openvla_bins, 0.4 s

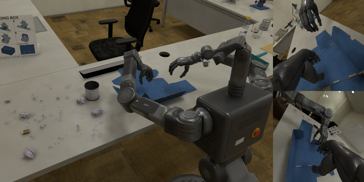R 247 -102 1466, -35 73 59, -94 -28 -21, 52, tips 15 13 124, 21 80 126, 4 80 125, -12 81 122, -28 83 109. L 56 -60 1485, -6 79 61, -83 30 -47, 42, tips 15 -19 124, 21 -76 125, 4 -77 125, -13 -78 122, -28 -79 109. Base. Camera 963, 6 -79 -61

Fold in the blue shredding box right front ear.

168 148 124 128 104 179 138 128 128 128 128 128 128 128 128 128 128 128 128 128 128 128 125 172 162 128 128 128 117 127 138 130 128 124 129 128 128 128 128 128 128 128 128 128 128 128 128
